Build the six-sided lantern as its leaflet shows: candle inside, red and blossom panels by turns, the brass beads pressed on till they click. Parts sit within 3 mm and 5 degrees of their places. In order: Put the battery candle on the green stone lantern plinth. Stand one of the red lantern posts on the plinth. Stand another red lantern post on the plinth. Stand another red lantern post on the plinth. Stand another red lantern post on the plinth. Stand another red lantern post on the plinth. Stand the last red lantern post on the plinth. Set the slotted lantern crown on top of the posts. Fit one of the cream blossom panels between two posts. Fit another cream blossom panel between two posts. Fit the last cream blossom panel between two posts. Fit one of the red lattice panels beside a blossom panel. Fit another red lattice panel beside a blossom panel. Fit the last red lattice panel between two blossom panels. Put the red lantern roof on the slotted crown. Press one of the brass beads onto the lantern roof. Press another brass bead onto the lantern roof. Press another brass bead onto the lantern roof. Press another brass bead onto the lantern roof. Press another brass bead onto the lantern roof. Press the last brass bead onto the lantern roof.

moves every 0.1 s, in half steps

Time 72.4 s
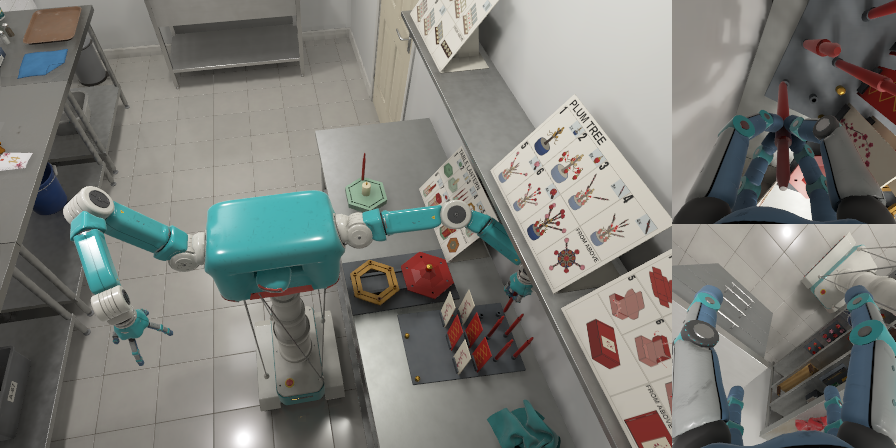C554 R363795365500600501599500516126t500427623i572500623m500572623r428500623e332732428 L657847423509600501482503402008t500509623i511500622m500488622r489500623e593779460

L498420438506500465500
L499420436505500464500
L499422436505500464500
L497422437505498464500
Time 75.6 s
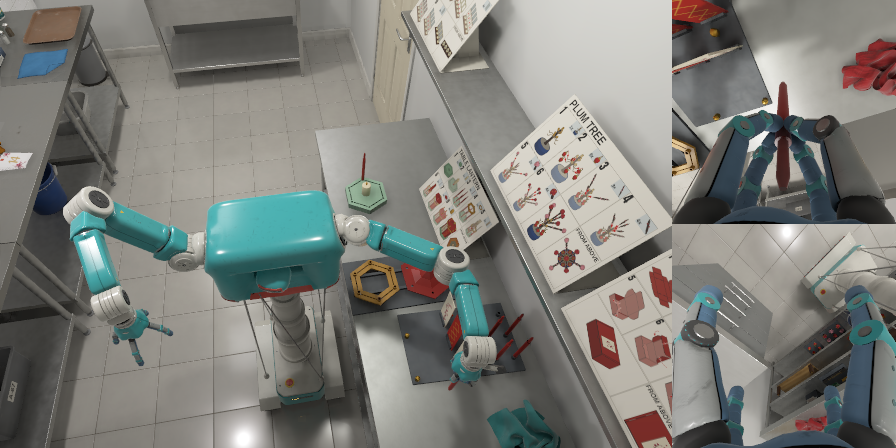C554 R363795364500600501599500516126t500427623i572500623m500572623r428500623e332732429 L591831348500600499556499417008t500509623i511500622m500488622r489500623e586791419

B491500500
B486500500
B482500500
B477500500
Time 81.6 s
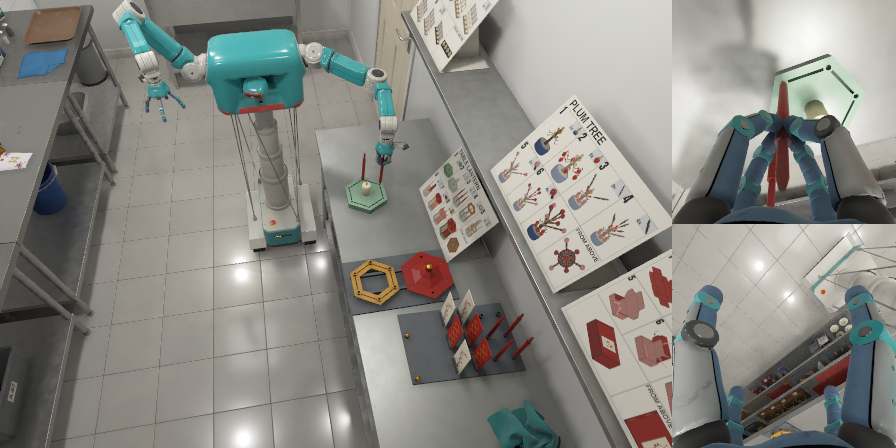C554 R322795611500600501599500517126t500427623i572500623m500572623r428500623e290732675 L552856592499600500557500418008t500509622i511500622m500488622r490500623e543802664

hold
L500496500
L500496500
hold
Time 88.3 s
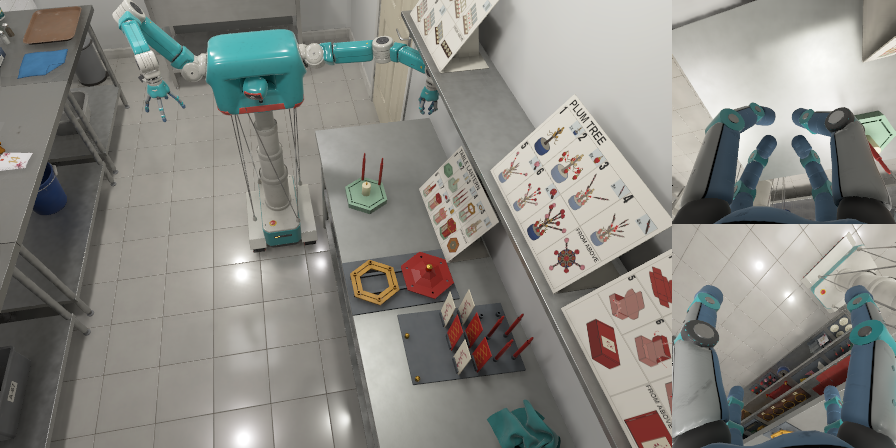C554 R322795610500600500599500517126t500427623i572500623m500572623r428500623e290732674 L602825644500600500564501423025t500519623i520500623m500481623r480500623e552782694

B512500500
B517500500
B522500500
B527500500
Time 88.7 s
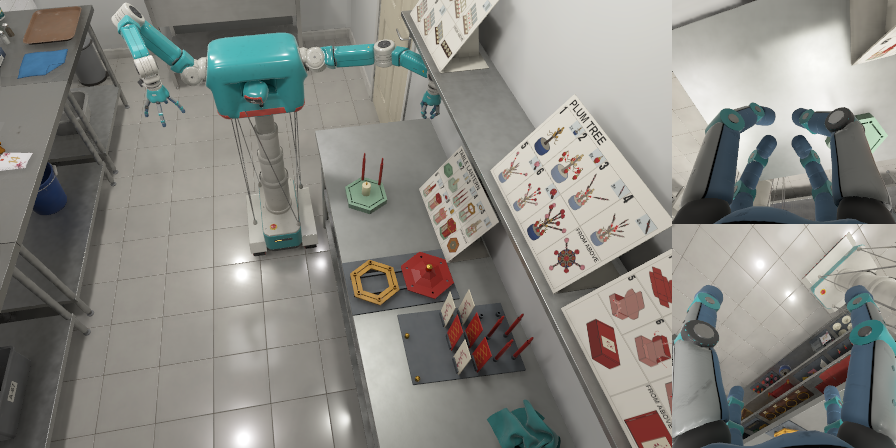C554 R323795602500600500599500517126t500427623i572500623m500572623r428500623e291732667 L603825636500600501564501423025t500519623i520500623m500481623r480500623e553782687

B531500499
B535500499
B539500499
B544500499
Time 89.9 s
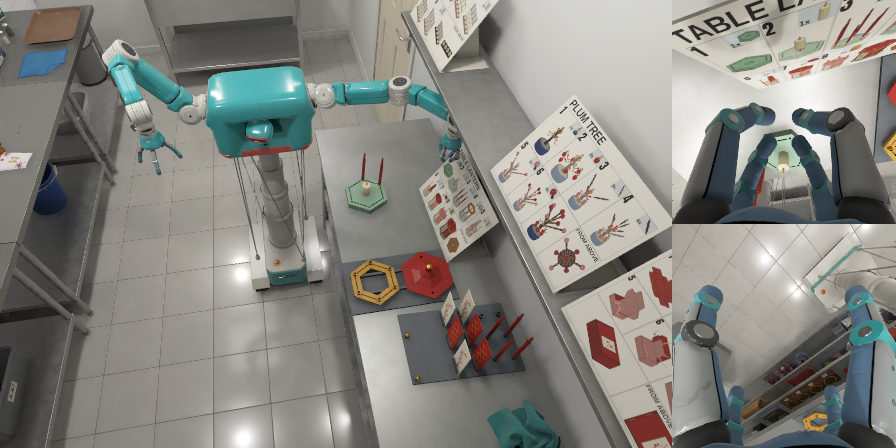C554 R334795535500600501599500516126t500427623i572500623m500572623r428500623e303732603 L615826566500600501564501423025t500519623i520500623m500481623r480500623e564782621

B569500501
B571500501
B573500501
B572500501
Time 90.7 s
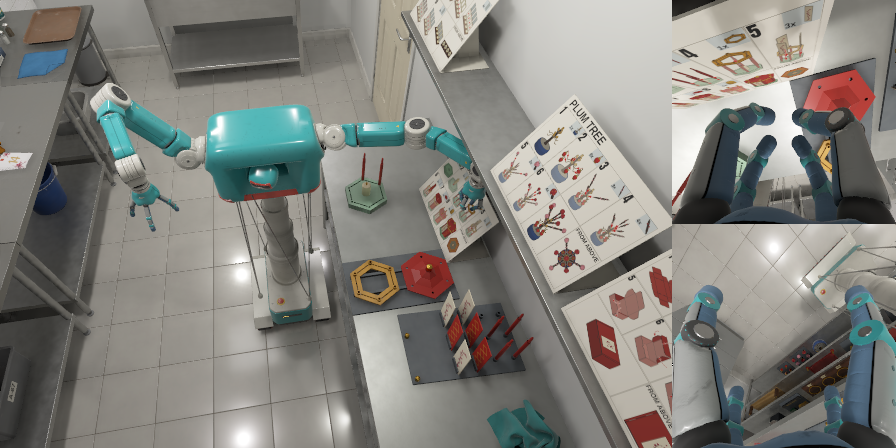C554 R344795472500600501599500516126t500427623i572500623m500572623r428500623e313732540 L625825503500600501564501423025t500519623i520500623m500481623r480500623e574782557

B572500499
B571500498
B570500498
B566499498
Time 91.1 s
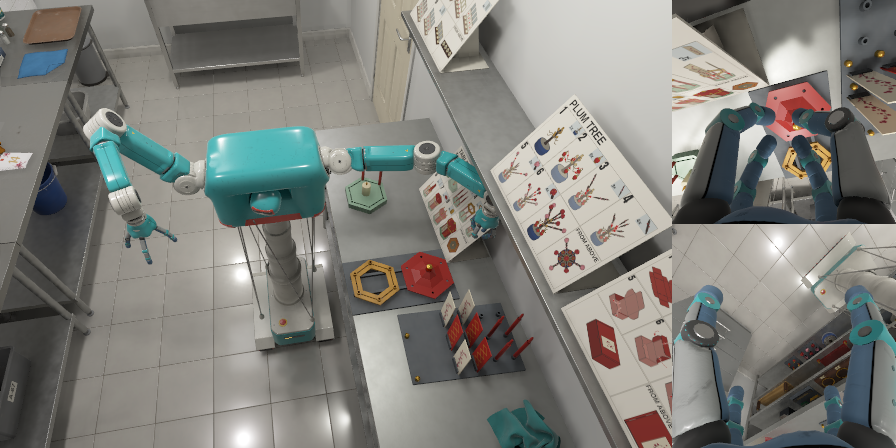C554 R349795441500600501599500516126t500427623i572500623m500572623r428500623e318732509 L630826471499600501563501423025t500519623i520500623m500481623r480500623e579782526

B565499498
B562499501
B561499502
B557499502
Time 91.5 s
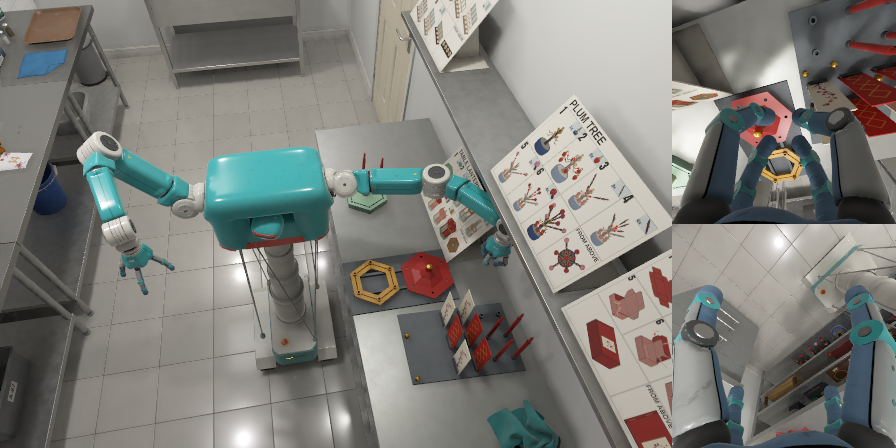C554 R353795414500600501599500515126t500427623i572500623m500572623r428500623e322732482 L634825443500600501563501422025t500519623i520500623m500481623r480500623e584782497

B554500501
B550500501
B547500501
B542500501
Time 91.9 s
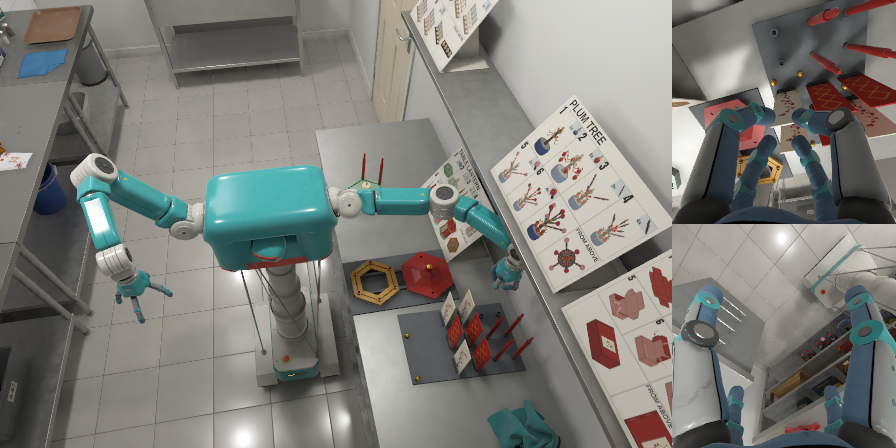C554 R356795395500600501599500515126t500427623i572500623m500572623r428500623e326732460 L637826423499600501563501422025t500519623i520500623m500481623r480500623e587782475

B539500501
B534500501
B529500500
B525500500
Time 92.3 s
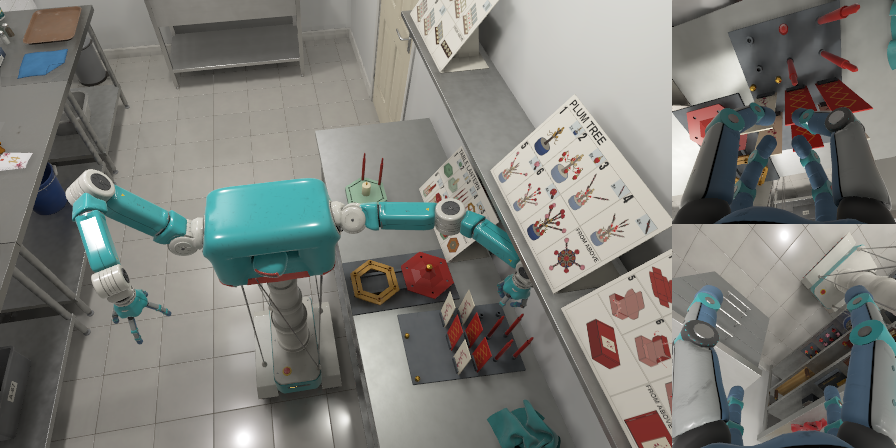C554 R358795380500600501599500515126t500427623i572500623m500572623r428500623e328732444 L639826408499600501563501422025t500519623i520500623m500481623r480500623e590782460

B521500500
B516500500
B510500500
B506500500
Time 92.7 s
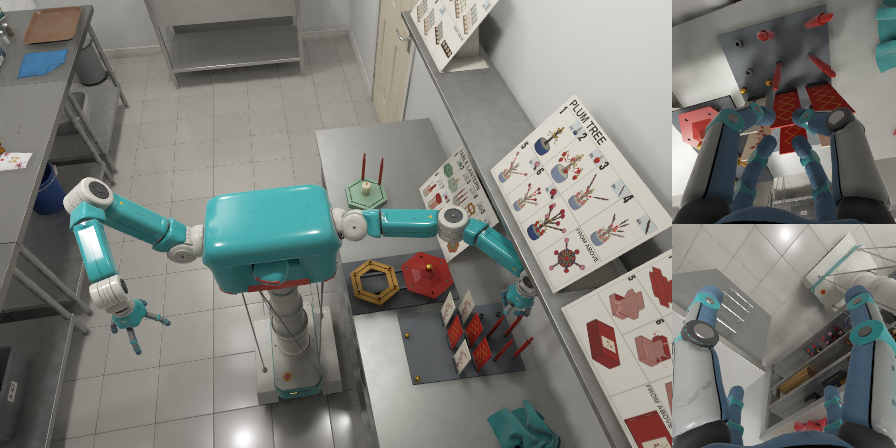C554 R359795372500600501599500515126t500427623i572500623m500572623r428500623e329732437 L640826401499600501563501422025t500519623i520500623m500481623r480500623e591782452

hold
hold
hold
L502528506
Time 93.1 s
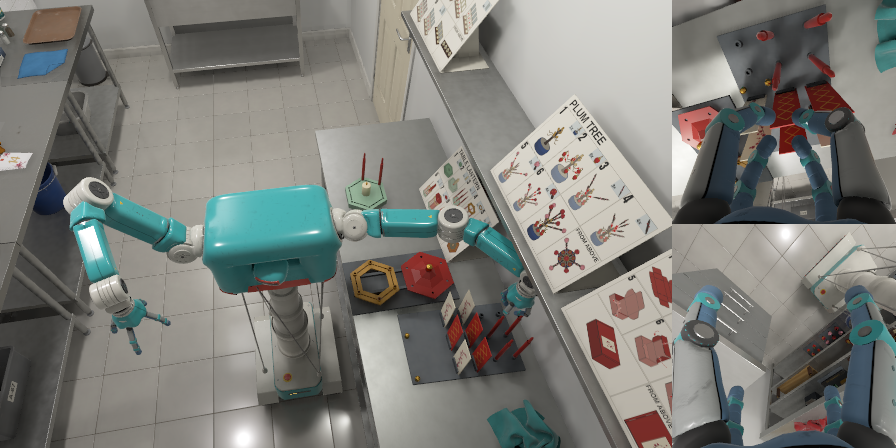C554 R359795372500600501599500515126t500427623i572500623m500572623r428500623e329732436 L640825401500600501563501422025t500519623i520500623m500481623r480500623e591782452

L506560511
L508584517499498498500
L508594517
L505596514
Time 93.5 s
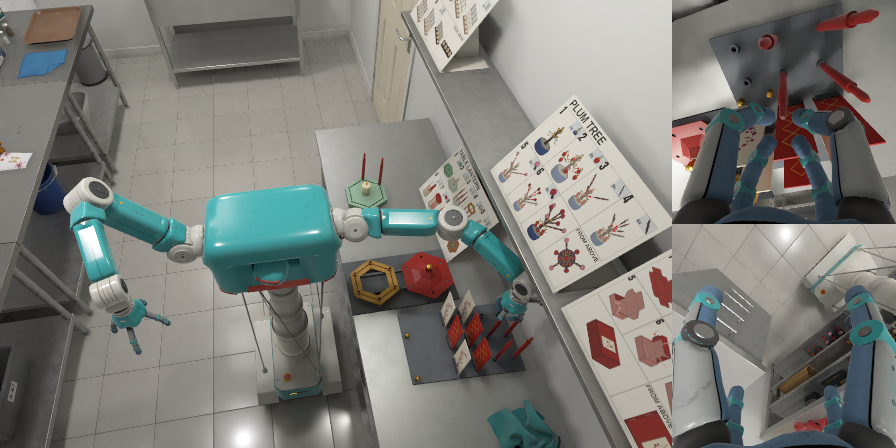C554 R359795372500600501599500515126t500427623i572500623m500572623r428500623e329732437 L642846404500600500563500423025t500519623i520500623m500481623r480500623e592786455

L503590508
L502570503
L500550500
L498526501
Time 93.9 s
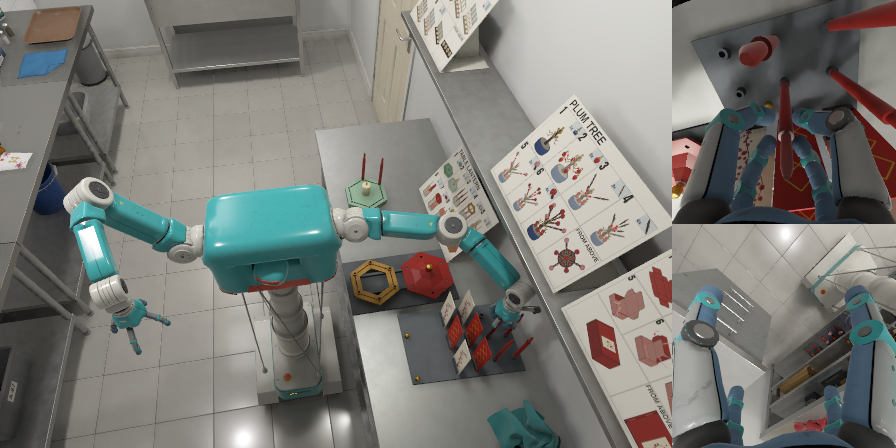C554 R359795372500600501599500515126t500427623i572500623m500572623r428500623e329732437 L642860404500600500563500423025t500519623i520500623m500481623r480500623e592793455

hold
hold
hold
hold
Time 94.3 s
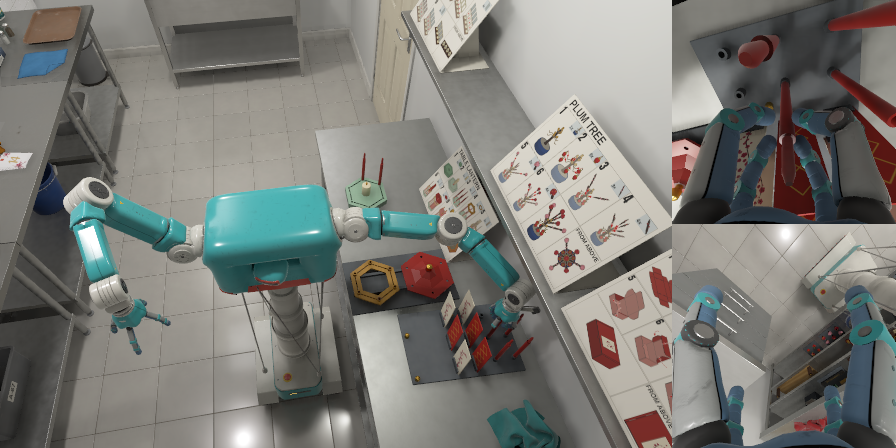C554 R359795372500600501599500515126t500427623i572500623m500572623r428500623e329732437 L642860404500600500563500423025t500519623i520500623m500481623r480500623e592793455

hold
L502496499
hold
L499498498
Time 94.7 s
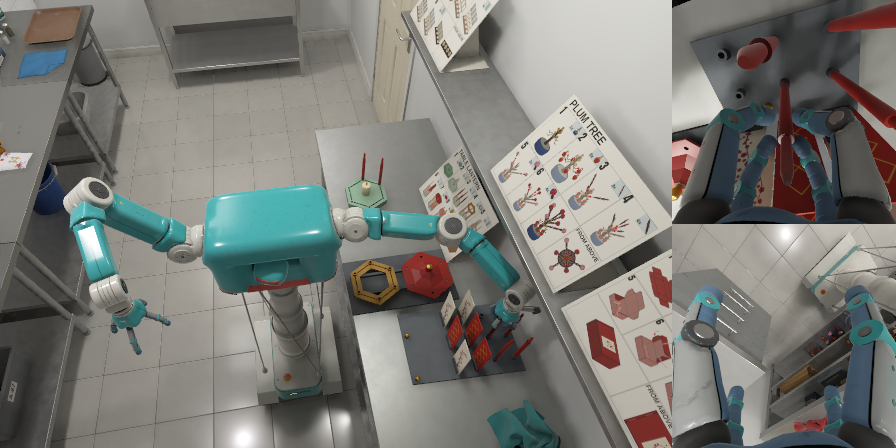C554 R359795372500600501599500515126t500427623i572500623m500572623r428500623e329732437 L642860404500600500563500423025t500519623i520500623m500481623r480500623e592793454

hold
hold
hold
Lt500496500i496500500m500504500r504500500
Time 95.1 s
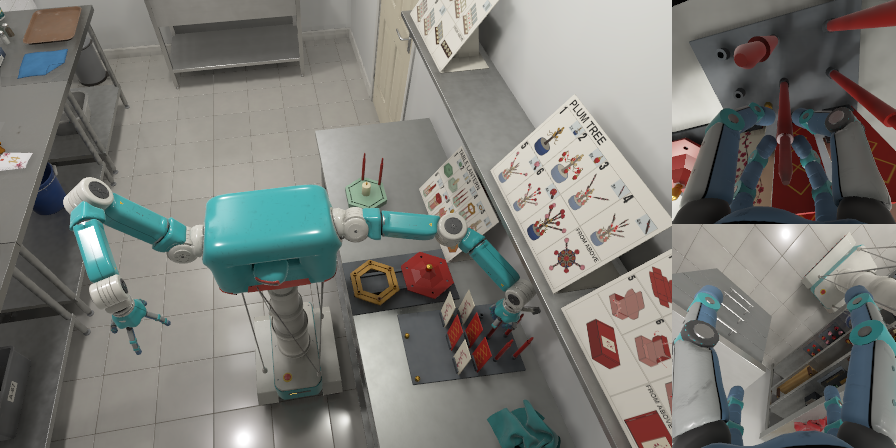C554 R359795372500600501599500515126t500427623i572500623m500572623r428500623e329732437 L642860404500600500563500423025t500519623i520500623m500481623r480500623e592793454

hold
Lr504500500
Lt500496500i496500500m500504500r505500500
Lt500496500i496500500m500504500r505500500
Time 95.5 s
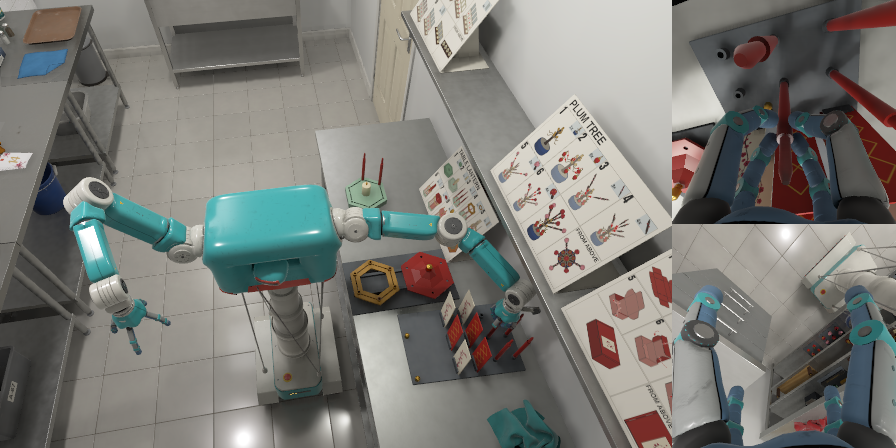C554 R359795372500600501599500515126t500427623i572500623m500572623r428500623e329732437 L642860404500600500563500423016t500514623i515500623m500485623r485500623e592793454

Lt500496500i496500500r505500500
Lt500496500i495500500m500504500r505500500
Lt500501500i495500500m500502500r505500500
Lt500499499i499500499r502500499
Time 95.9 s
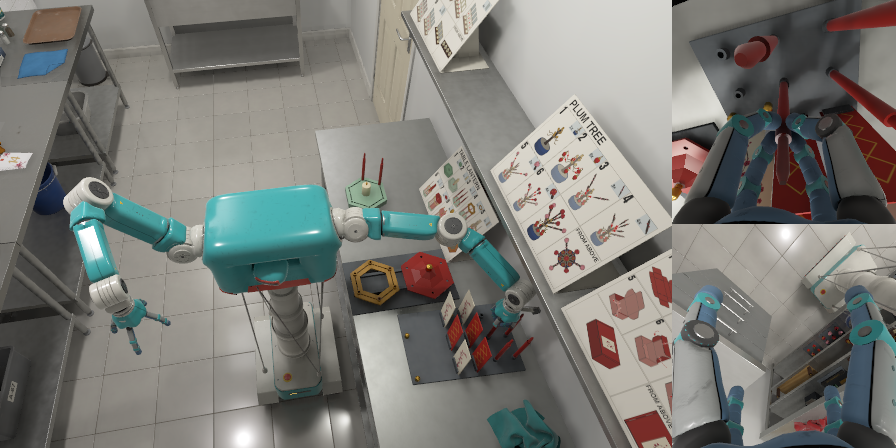C554 R359795372500600501599500515126t500427623i572500623m500572623r428500623e329732437 L642860404500600500563500423012t500512623i512500624m500487623r488500624e592793454

Lt500493496i490500494m500510494r511500493
Lt500487493i482500488m500519489r519500487
Lt500484490i477500484m500523484r524500483
L500482500t500485491m500522486r522500485
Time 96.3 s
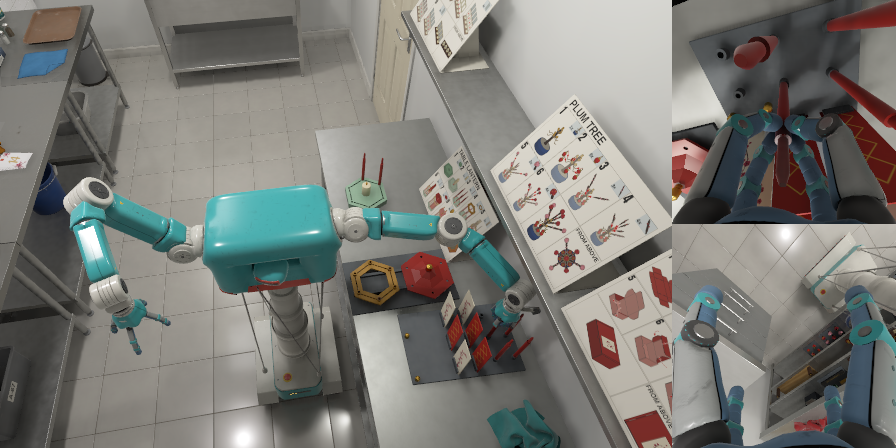C554 R359795372500600501599500515126t500427623i572500623m500572623r428500623e329732437 L642860404500600500563500423008t500510622i511500622m500489622r490500622e592793454

L498452501i478500486
L487426490500500493500
L465414474502500483500
L449410463505498476500
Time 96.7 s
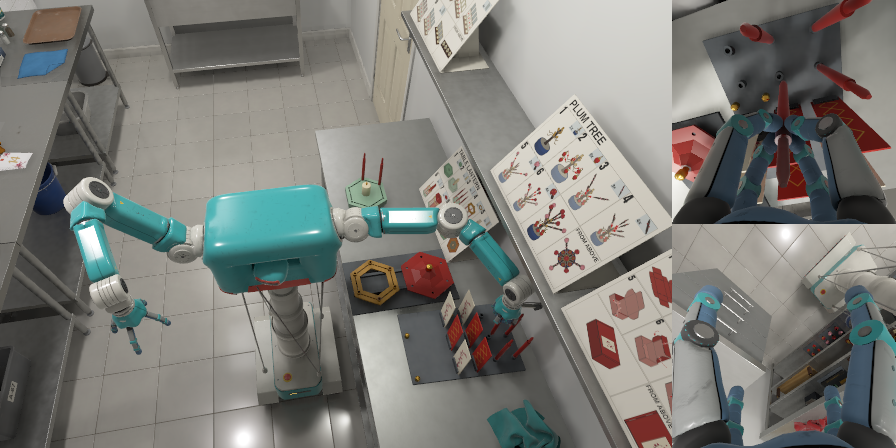C554 R359795372500600501599500515126t500427623i572500623m500572623r428500623e329732437 L637844400509600501563495423008t500510622i511500622m500489622r490500622e592785458

L446412459504498472500
L447414457504500472500
L446412459505500474500
L443412458503500475500
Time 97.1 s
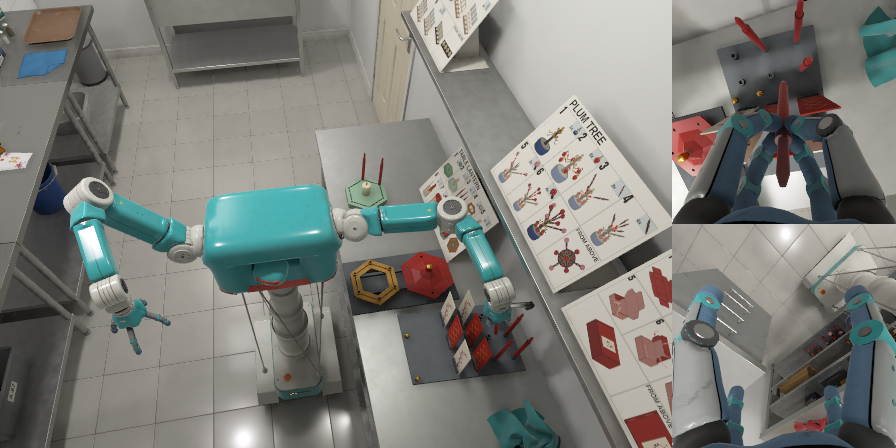C554 R359795372500600501599500515126t500427623i572500623m500572623r428500623e329732437 L626825391530595505561485423008t500510622i511500622m500489622r490500622e591778458

L442418457503500478500
L436426456
L426442456501500502500
L418464452499500511500
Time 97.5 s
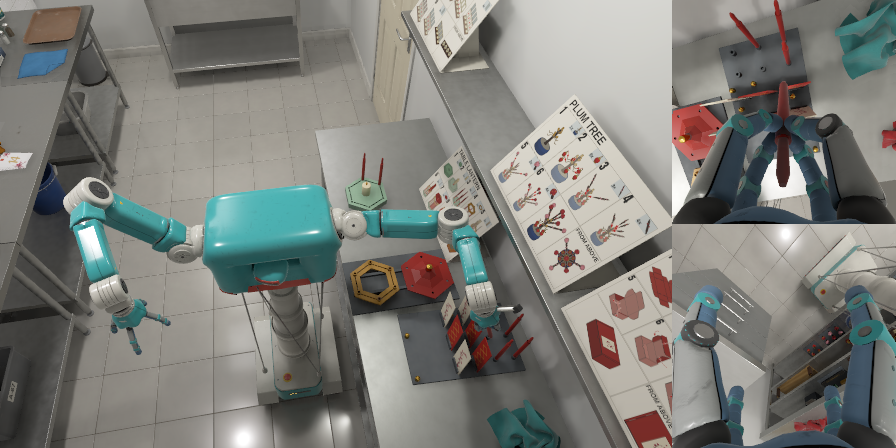C554 R359795372500600501599500515126t500427623i572500623m500572623r428500623e329732437 L613812382536593506560481423008t500510622i511500622m500489622r490500622e590779449

L411488447498500517500e491504442
L415514442497500520500e488500449
L419532441498502517500e487508447
L425544442498502514500e486514445
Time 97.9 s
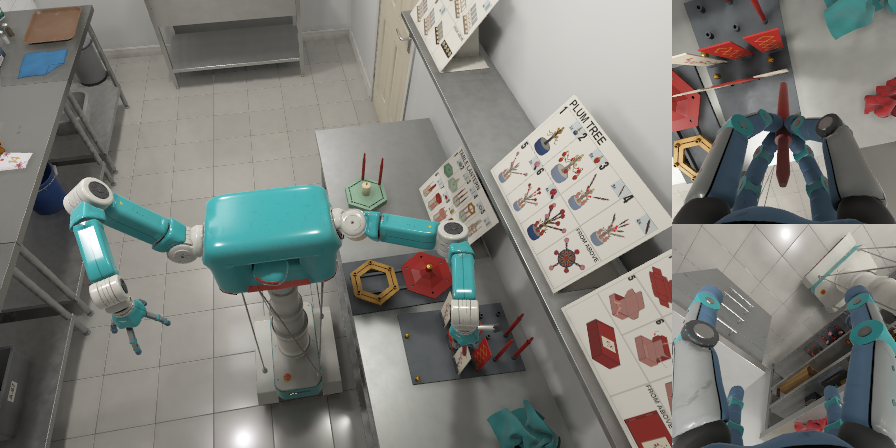C554 R359795372500600501599500515126t500427623i572500623m500572623r428500623e329732437 L592816367523597503562488422008t500510622i511500622m500489622r490500622e588781436

L427548440498500514500e484516449
L428546442498500514500
L425546442498500514500
L427546440495500514500
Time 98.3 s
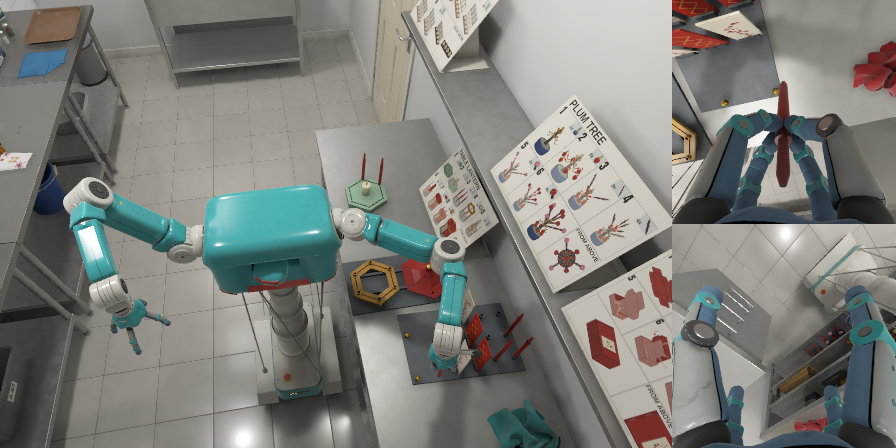C554 R359795372500600501599500515126t500427623i572500623m500572623r428500623e329732437 L575827354513599502563494423008t500510622i511500622m500489622r490500622e583786424

L427546440497500512500
L427546445497500512500t500485491i479500487r521500487
L431542447497502512500
L440538455499502511500
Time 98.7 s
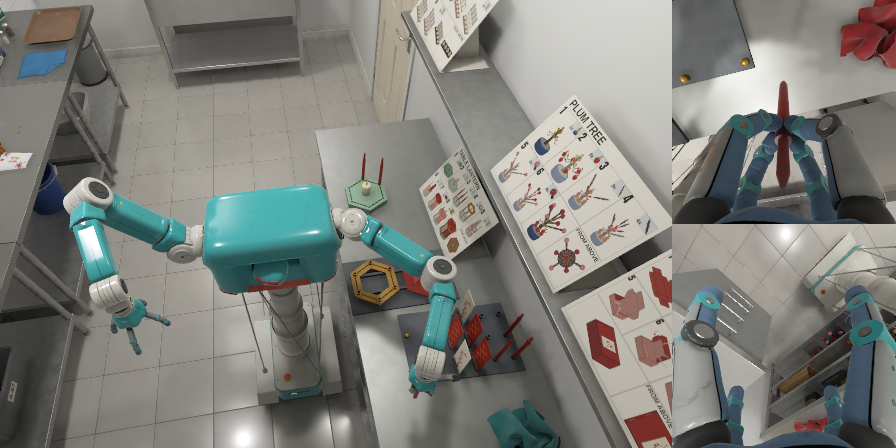C554 R359795372500600501599500515126t500427623i572500623m500572623r428500623e329732437 L560837341503600501563498422008t500510622i511500622m500489622r490500622e576793412

L455526464499500508500
L471516479499500506500
L488504491497500502500
hold
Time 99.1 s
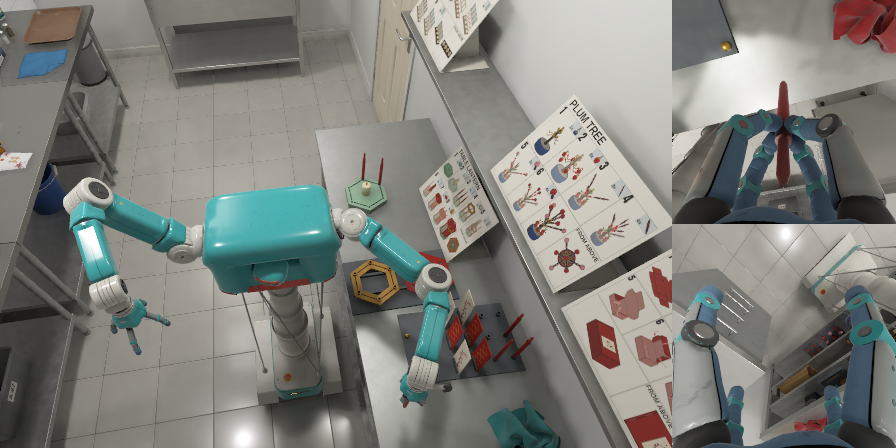C554 R359795372500600501599500515126t500427623i572500623m500572623r428500623e329732437 L555841337500600499563500422008t500510622i511500622m500489622r490500622e572796406

hold
hold
hold
L500498503
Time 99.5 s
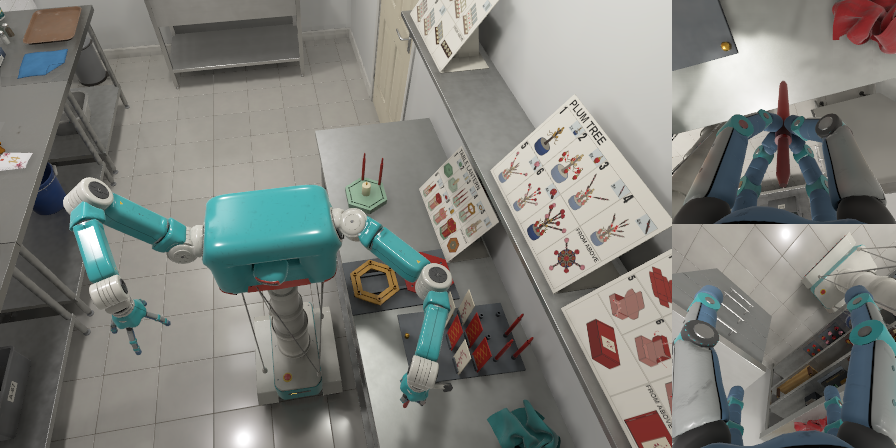C554 R359795372500600501599500515126t500427623i572500623m500572623r428500623e329732437 L555841337500600499563499422008t500510622i511500622m500489622r490500622e572796407

B498500500
B494500500
B489500500
B484500500
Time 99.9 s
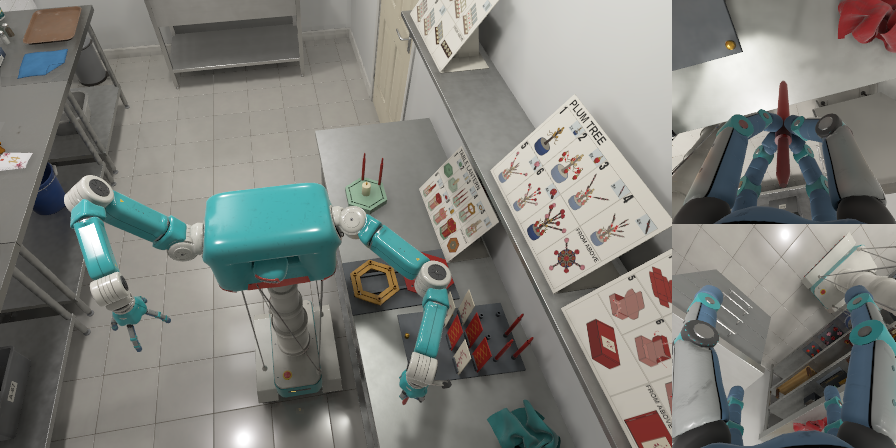C554 R359795375500600501599500515126t500427623i572500623m500572623r428500623e329732439 L554841340500600499563500422008t500510622i511500622m500489622r490500622e571796409

L499494506500500500500 B479500500
B474500500
B470500500
B466500500
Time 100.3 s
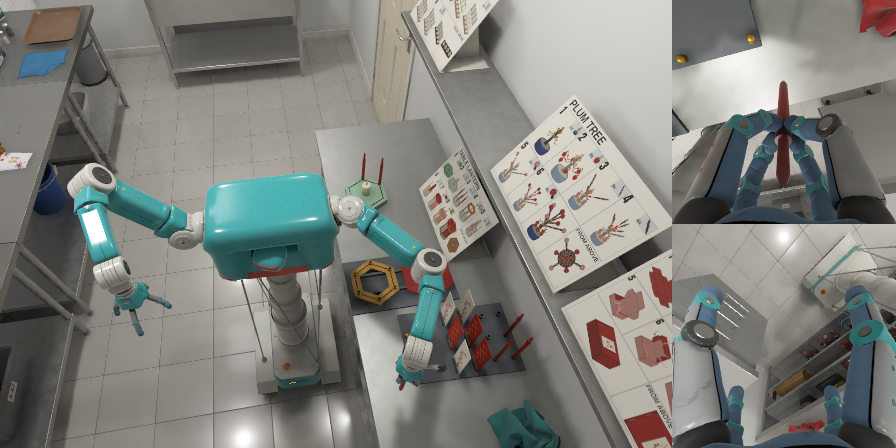C554 R357795387500600501599500515126t500427623i572500623m500572623r428500623e327732450 L552841352500600500563500422008t500510622i511500622m500489622r490500622e570796420

B461500500
B458500500
B454500500
B450500500
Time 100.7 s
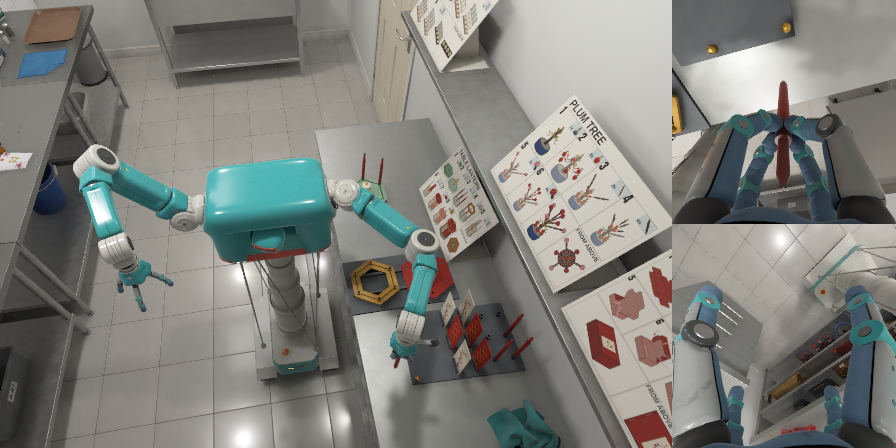C554 R354795406500600501599500515126t500427623i572500623m500572623r428500623e324732468 L549841371500600500563500422008t500510622i511500622m500489622r490500622e567796439

B445500500
B443500500
Lt500484490i479499487r521499487 B441500500
B438500500
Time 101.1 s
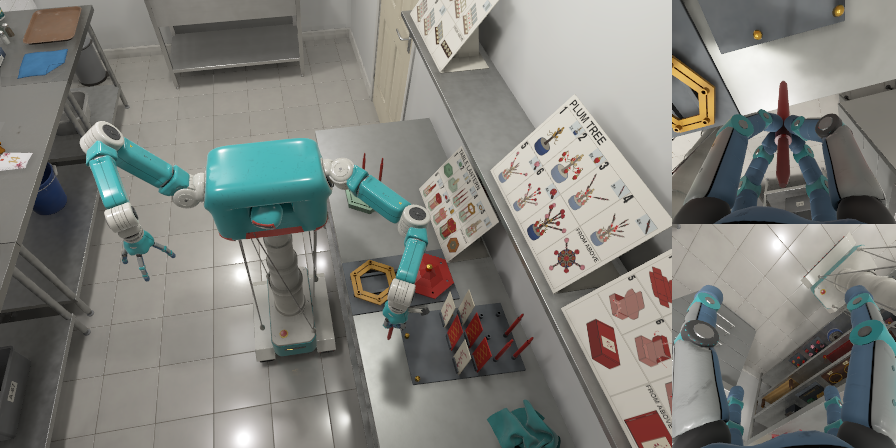C554 R351795429500600501599500515126t500427623i572500623m500572623r428500623e320732494 L546841394500600500563500422008t500510622i511500622m500489622r490500622e563796464

B436500500
B433500500
B431500500
B429500500
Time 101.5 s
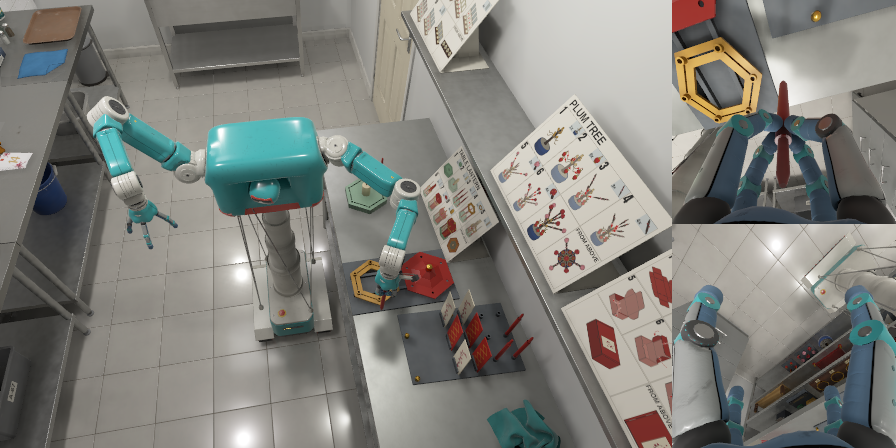C554 R346795458500600501599500515126t500427623i572500623m500572623r428500623e316732523 L542841423500600500563500422008t500510622i511500622m500489622r490500622e559796493

Li479499487r521499487 B429500500
Li479499487r521499487 B428500500
Li479499487r521499487 B427500500
Li479499487r521499487 B426500501
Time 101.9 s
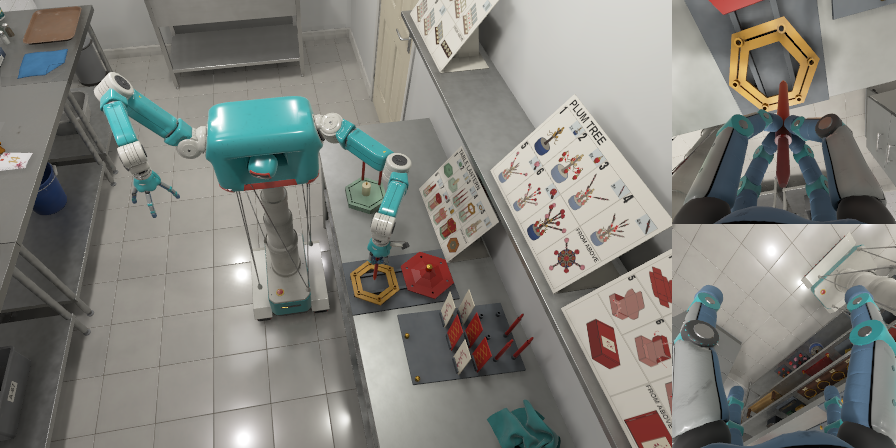C554 R341795490500600501599500515126t500427623i572500623m500572623r428500623e311732555 L537841455500600500563500422008t500510622i511500622m500489622r490500623e554796525

Li479499487r521499487 B427500501
Li479499487r521499487 B426500501
Li479499487r521499487 B428500501
Li479499487r521499487 B428500501
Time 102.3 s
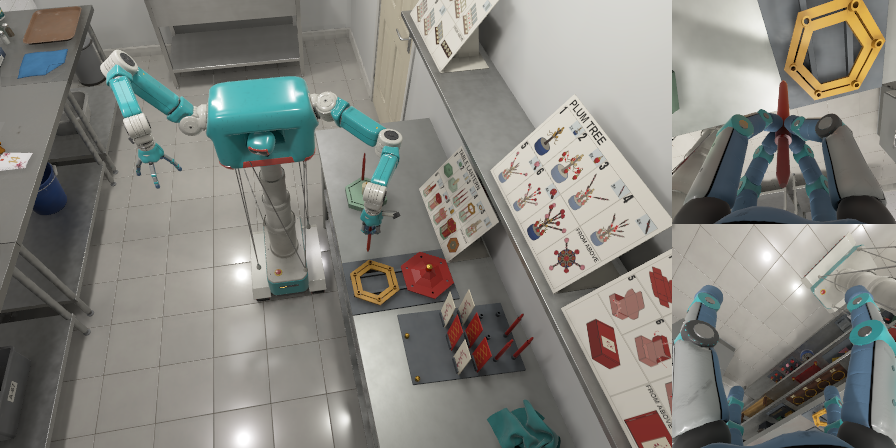C554 R336795527500600501599500515126t500427623i572500623m500572623r428500623e306732587 L531841491500600500563500422008t500510622i511500622m500489622r490500623e549796557

Li479498487r521498487 B431500501
Li480498487r520498487 B432500501
Li480498487r520498487 B432500501
Li480498487r520498487 B434500501
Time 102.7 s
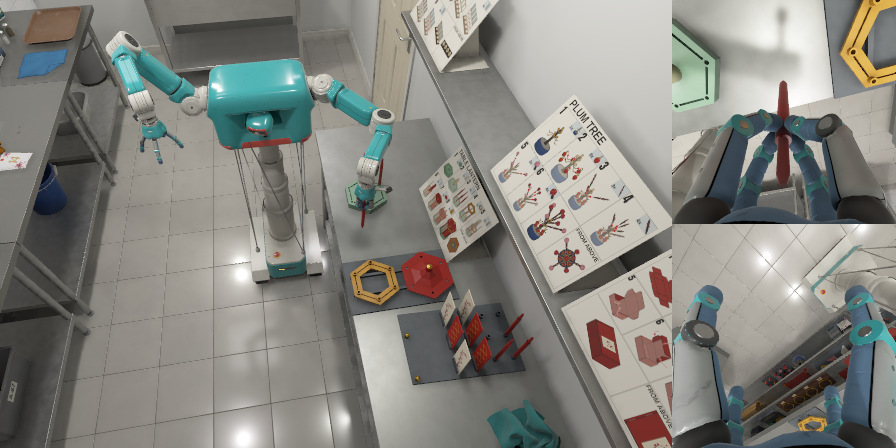C554 R332795553500600501599500515126t500427623i572500623m500572623r428500623e301732617 L527841517500600500563500422008t500510622i511500622m500489622r490500623e544796587

Li480498487r520498487 B437500501
Li480498487r520498487 B440500501
Li480498487r520498487 B443500501
Lt500484489i480498487r520498487 B446500500
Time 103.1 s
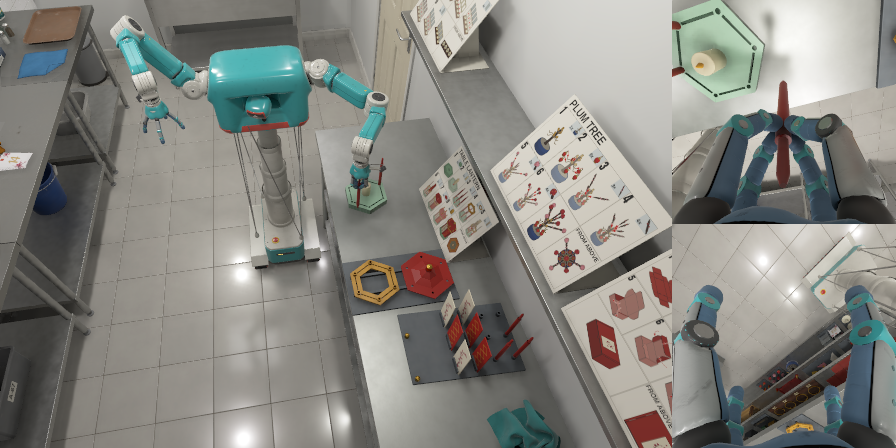C554 R327795582500600501599500515126t500427623i572500623m500572623r428500623e297732644 L523841547500600500563500422008t500510622i511500622m500489622r490500623e540796614

Li480498487r520498487 B449500500
Li480498487r520498487 B454500500
Li480498488m501522486r520498487 B458500500
Li480498488m501522486r520498487 B460500500
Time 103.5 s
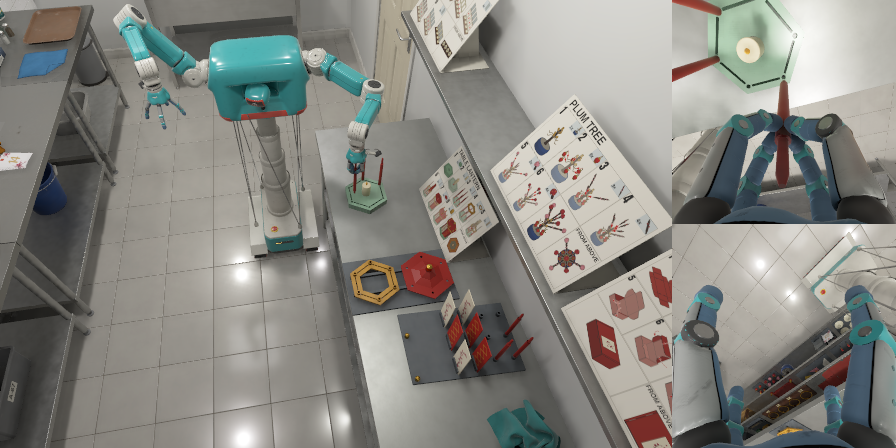C554 R324795602500600501599500515126t500427623i572500623m500572623r428500623e294732664 L520841567500600500563500422008t500510622i511500622m500489622r490500623e537796635

Li480498487r520498487 B465500500
Li480498487r520498487 B470500500
Li480498487r520498487 B474500500
Li480498487r520498487 B479500500
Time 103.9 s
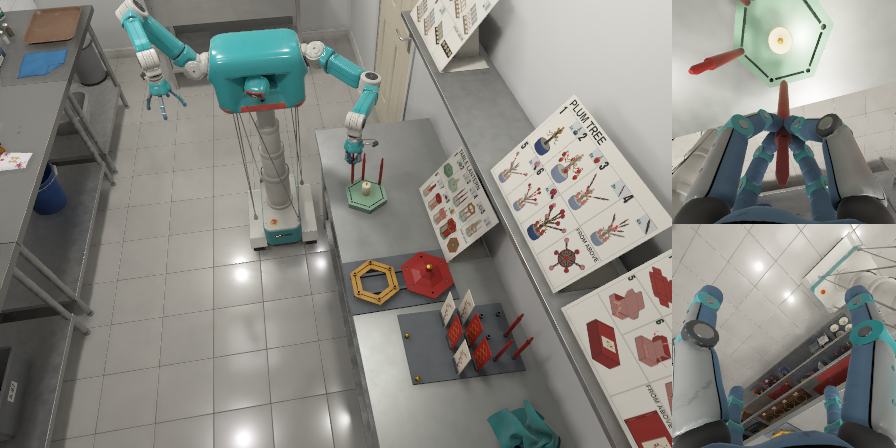C554 R322795615500600501599500515126t500427623i572500623m500572623r428500623e292732678 L518841580500600499563500422008t500510622i511500622m500489622r490500622e535796649

Li480498487r520498487 B483500500
Li480498487r520498487 B488500500
Li480498487m501522485r520498487 B493500500
Li480498487m501522485r520498487
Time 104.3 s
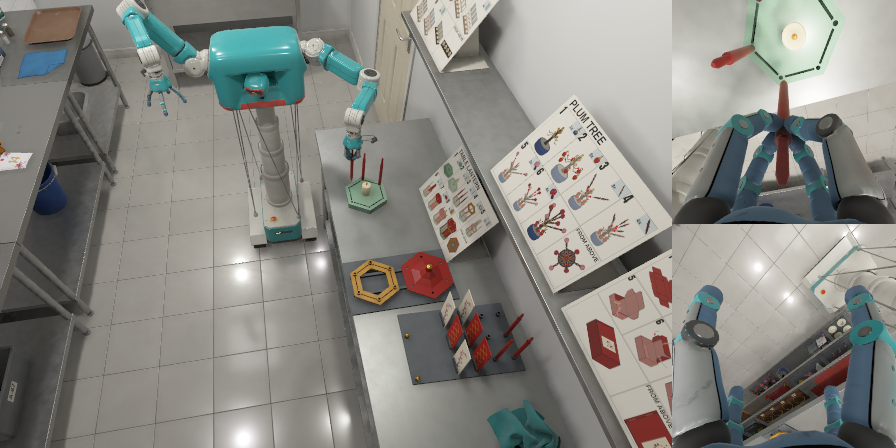C554 R321795620500600500599500515126t500427623i572500623m500572623r428500623e291732684 L517841585500600499563500422008t500510622i511500622m500489622r490500622e534796654

Li480498487m501522485r520498487
Li480498487m501522485r520498487
Li480498487m501522485r520498487
Li480498487m501522485r520498487
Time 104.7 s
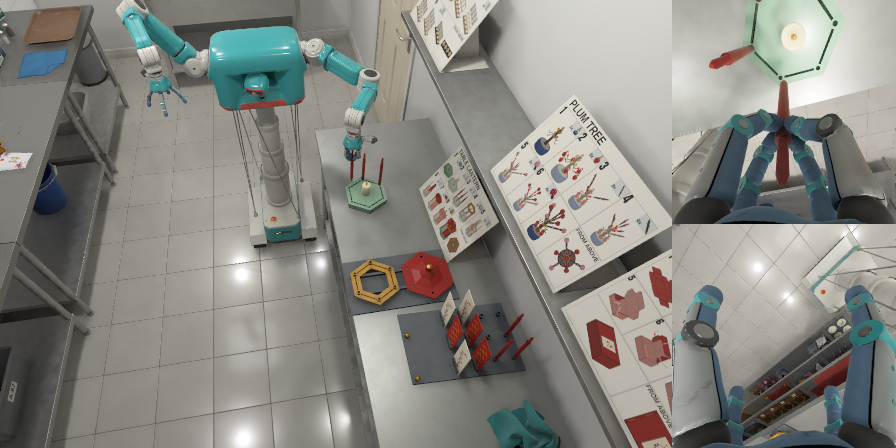C554 R322795620500600501599500515126t500427623i572500623m500572623r428500623e291732684 L517841585500600500563500422008t500510622i511500622m500489622r490500622e534796654

Li480498487m501522485r520497487
Li480497487m501522485r520497487
Li480497487m501522485r520497487
Li480497487m501522485r520497487
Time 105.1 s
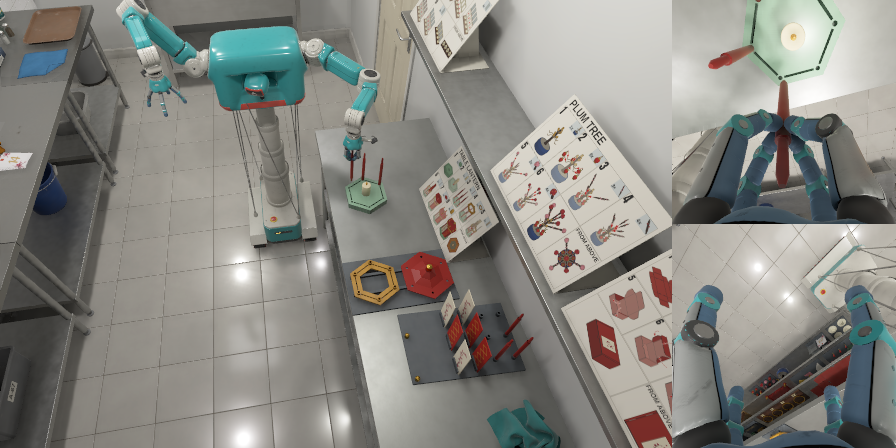C554 R322795619500600501599500515126t500427623i572500623m500572623r428500623e291732684 L517841584500600500563500422008t500510622i511500622m500489622r490500622e534796654

Li480497487m501522485r520497487
L500502503i480497487m501522485r520497487
L496518505501500502500i480497487m501522485r520497487
L494536509i480497487m501522485r520497487
